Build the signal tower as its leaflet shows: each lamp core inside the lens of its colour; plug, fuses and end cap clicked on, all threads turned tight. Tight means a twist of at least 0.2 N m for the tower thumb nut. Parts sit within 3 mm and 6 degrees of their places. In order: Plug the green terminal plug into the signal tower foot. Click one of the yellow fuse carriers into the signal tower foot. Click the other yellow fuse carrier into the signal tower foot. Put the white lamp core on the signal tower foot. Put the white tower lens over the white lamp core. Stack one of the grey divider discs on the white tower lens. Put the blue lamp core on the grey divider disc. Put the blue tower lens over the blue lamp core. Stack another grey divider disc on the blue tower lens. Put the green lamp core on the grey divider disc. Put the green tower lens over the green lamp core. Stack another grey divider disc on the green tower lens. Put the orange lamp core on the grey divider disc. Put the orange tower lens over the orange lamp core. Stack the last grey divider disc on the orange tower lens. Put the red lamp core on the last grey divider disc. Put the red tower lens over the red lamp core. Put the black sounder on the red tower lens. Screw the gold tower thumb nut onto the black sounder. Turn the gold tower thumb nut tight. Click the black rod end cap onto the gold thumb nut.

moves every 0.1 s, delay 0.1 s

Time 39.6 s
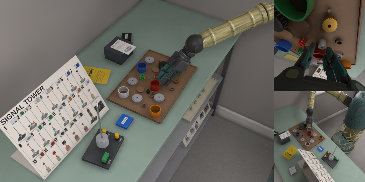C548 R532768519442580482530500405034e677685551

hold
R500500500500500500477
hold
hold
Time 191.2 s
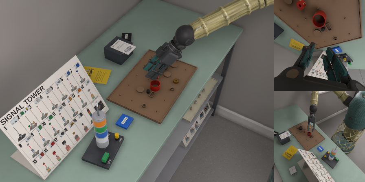C548 R518745512441580487522500402038e663659539

R514517547500489500496e526553530
R513519541500491500500
R510519531500492500500
R505519518500495500500
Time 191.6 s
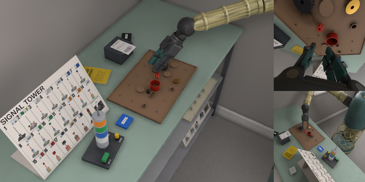C548 R523753530444580478536500407034e672679549

R502519508
R500512502
hold
hold
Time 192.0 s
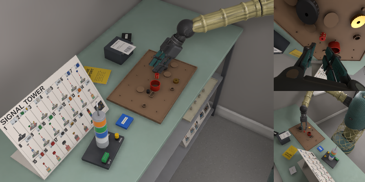C548 R524759532444580477538500407034e672682550

hold
hold
R500500499
hold
R499500499
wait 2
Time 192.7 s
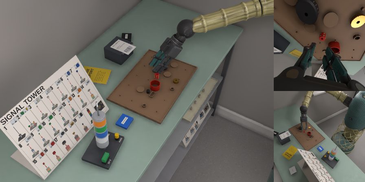C548 R524759532444580477538500407034e672681550

hold
R500506500500499500500
R499514500
R499519500
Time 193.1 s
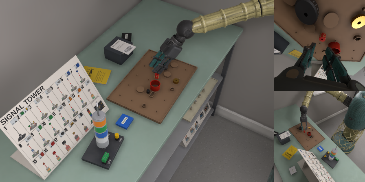C548 R524762532445580477538500408034e671683550

R499519500e497509503
R499515500e498509503
R500511500
R500505499
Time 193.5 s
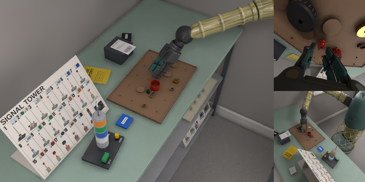C548 R523769532445580477538500408034e670686551

R500501499
hold
R500500500500500500478
hold
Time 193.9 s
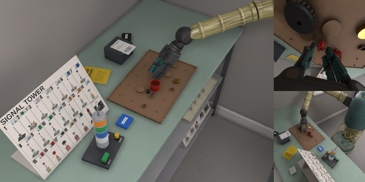C548 R523769532445580477538500408031e670686551

hold
R500499499
hold
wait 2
R500490499
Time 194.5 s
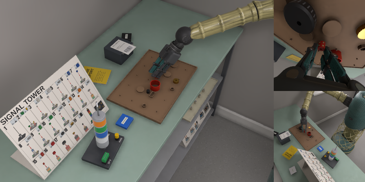C548 R523769532445580477538500408021e670686551

R500479499
R499468497501501500500
R497462494
R491464484500504500500e496477491
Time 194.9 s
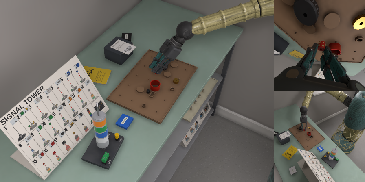C548 R523757531444580478537500407021e671680549

R485468474500507500500e486472487
R480471465500509500500e479463481
R477470459500510500500e474456475
R476470458500510500500e471454470
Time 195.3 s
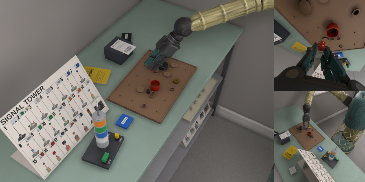C548 R515743517441580485525500403021e663665541

R477471458500510500500e470453466
R477471459500511500500e470453461
R477471458500511500500e470454457
R477470458500511499500e471457454
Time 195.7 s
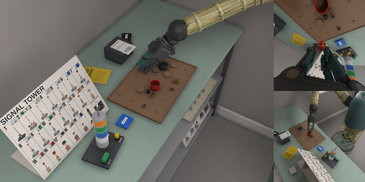C548 R504731500440580494509500400021e650644525

R477470459500511499500e472460451
R477471459500511500500e473463450
R477471459500510500500e474467449
R477471459500510500500e476471448
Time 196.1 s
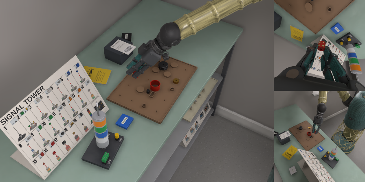C548 R494718482440580504493500400021e638628503

R477471459500511500500e477476448
R477471459501511501500e478479449
R477470459501511501500
R477471459500511500500
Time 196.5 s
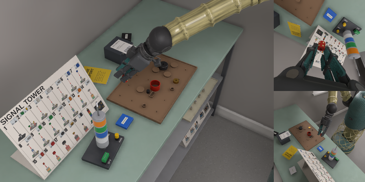C548 R484705464441580515476500403021e628619481

R477471459500510500500
R477471460500510500500e478494454
R477471460500511500500e478497456
R477471461500511500500e478500455
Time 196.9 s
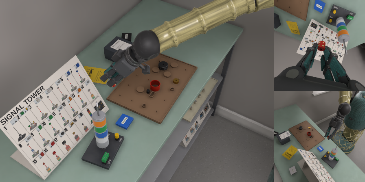C548 R474692447445580524460500408021e619616460

R478473461500510501500e479502456
R481480465500509501500e480505461
R484489472500508501500e482506467
R489503483500505500500
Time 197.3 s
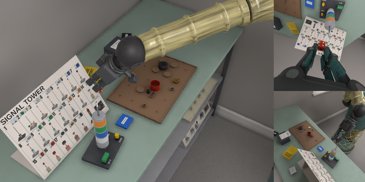C548 R465683432449580531448500415021e610618443

R495514492
R499512498
R501503500500500501500
hold
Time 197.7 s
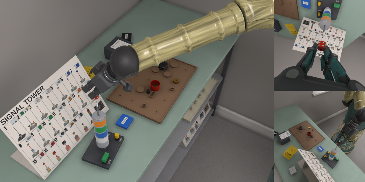C548 R464687430449580532446500416021e608619440

hold
R499508501
R499514501501500499500
R499516501
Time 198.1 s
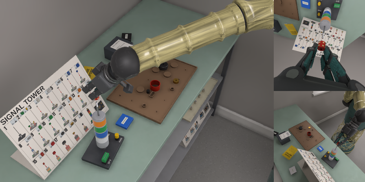C548 R464690430449580533446501416021e607619440

R500513500
R501511500
R501509500
hold
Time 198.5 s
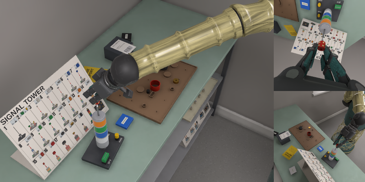C548 R464695430449580533446501416021e606620439

hold
R500500500
R500500500
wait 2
R500507500e498501502
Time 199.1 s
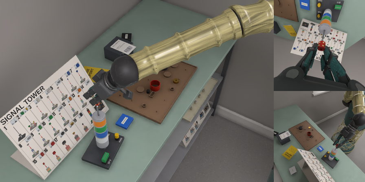C548 R464695430449580533446501416021e606620439

R500515500e497502501
R500524500e495504498
R500529499e494505497
R500527500e494505496
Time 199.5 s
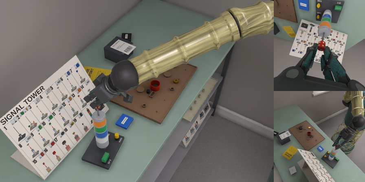C548 R464703430449580533446501416021e604622438

R501521500e495503497
R501514499e497502498
R500509499e498502498
R500504500e499501499
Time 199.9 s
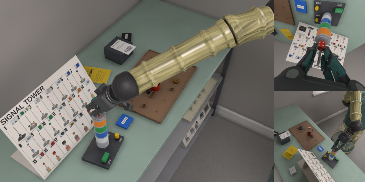C548 R464712430449580533446501416021e602623437

hold
hold
hold
R500500500500500500512
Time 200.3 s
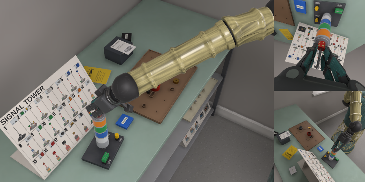C548 R464712430449580533446501416021e602623437

hold
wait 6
R501500500
hold
hold
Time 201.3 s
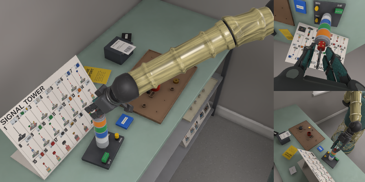C548 R464712430449580533446501416033e602623437

hold
R508496495
R516491490
R525485485e521484494
R529483483e525482495
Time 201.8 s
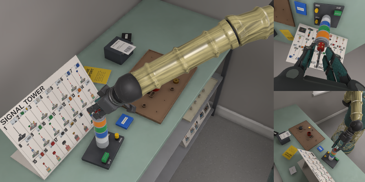C548 R468710427449579533446501416033e608618435

R531488489500497500500e527482501
R531495498500494500504e527484510
R530502512500491500500e526486523
R528509524500489499504
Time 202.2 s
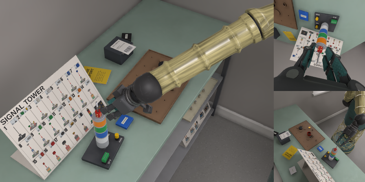C548 R482706424447579530452501412037e620611438

R523516534499488499500
R519521540499487499500
R516522543500487500500e514506554
R516522545500487500505e514510558
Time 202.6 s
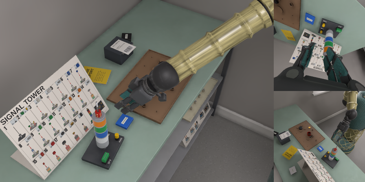C548 R492713439442579519469501405040e628610458

R517523545500486500500e515513560
R517523545500486500503
R517522545499487500500
R517522545499487499503
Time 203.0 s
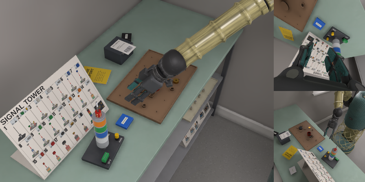C548 R499723459440579507489501401048e635617485

R518523545500487499500e523538573
R517523545500487500500e526545572
R517522545500486500500e528550570
R517522546500486500505e530554566
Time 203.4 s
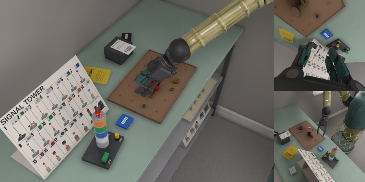C548 R507734479440580494510500400051e646636516

R517522546500487500500e531557559
R517523545500487500503e531560552
R517522544500486500500e530559545
R516522544500487500500e527555537
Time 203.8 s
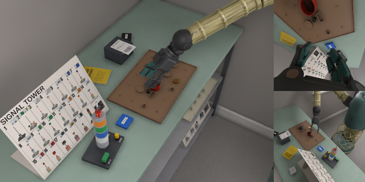C548 R515744498443580482530500405059e659662539

R514523538500489500500
R511524529500491500500
R507522517500494500500
R503519507
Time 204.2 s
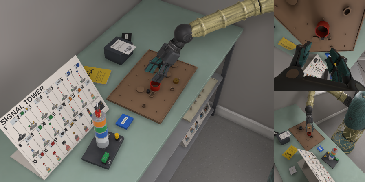C548 R520754513447580473545500411059e666678548

R500512501
hold
R500500499
hold
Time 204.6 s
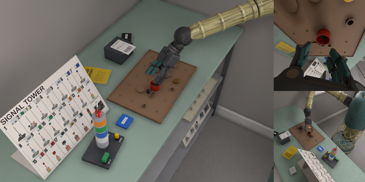C548 R521758514447580472546500411059e666679548

R500500500
R499506499
R499513498
R499519498
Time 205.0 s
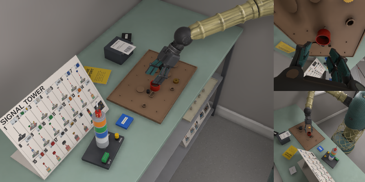C548 R521760514447580472546500411059e665680548

R500519499e497510503
R500515500e499510503
R500511500e499506502
R500505499e499501500
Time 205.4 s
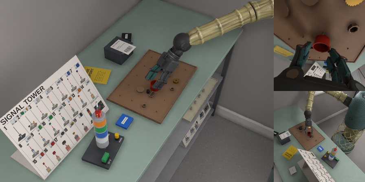C548 R521768514447580472546500411059e663683549

hold
hold
R500499500500499501480
hold
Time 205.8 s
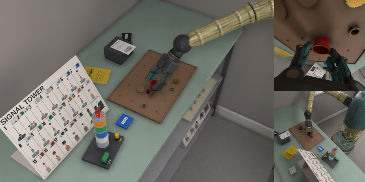C548 R521768514447580472546500411059e664683549

R500500500500500500500
hold
hold
hold
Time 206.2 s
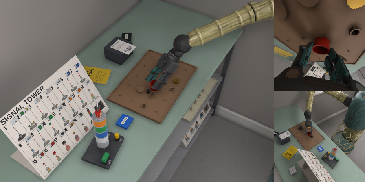C548 R521768514447580472546500411049e664683549

R500490499
R499479499
R499466497500501500500
R497458494500502500500
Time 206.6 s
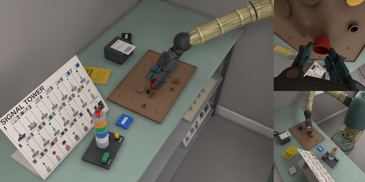C548 R520762514446580472546500411049e665680548

R491455486500506499500e497471488
R485457477500510499500e488462482
R480462469501512500500e480454474
R477464464501513500500
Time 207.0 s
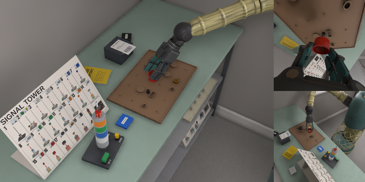C548 R516744507444580478536500407049e661664541

R476467462500513500500
R475470461500513500500
R474472460500513500500e468451451
R473471460500513500500e469455448
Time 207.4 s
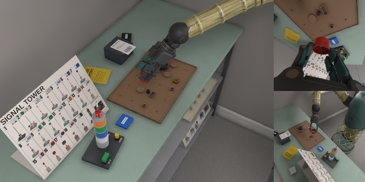C548 R505730491441580490516500401049e647642522

R474471460500513500500e470458445
R474471460500514500500e472462443
R475471460501514500500e473467442
R474471461501513500500e475473442
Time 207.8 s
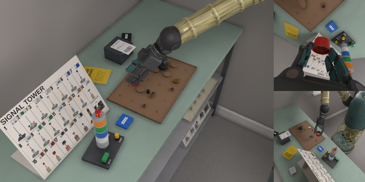C548 R493717474440580502496500400049e635625497

R474472461500513500500
R475472461500513500500
R475471460500513500500
R474471460500513500500e477491448
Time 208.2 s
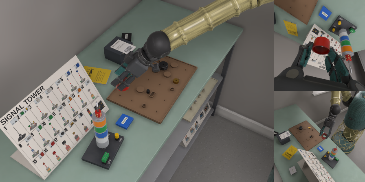C548 R482704457442580515476500403049e624617472

R474472461500513500500e476496450
R474473462500513500500e477499450
R477474464501512501500e478502454
R479478467501511501500
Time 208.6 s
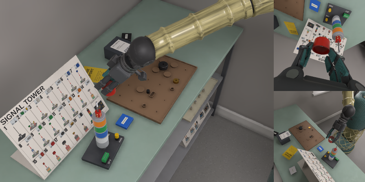C548 R471692440446580526457500410049e614617451

R483493475500509501500
R487510482500506500500
R493527491500503500500
R498536497
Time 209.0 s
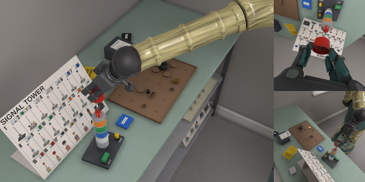C548 R464692430450580532447500415049e606620439

R501533500e493504498
R501524500e495504500
R501513500e497502500
R501504500e499501500
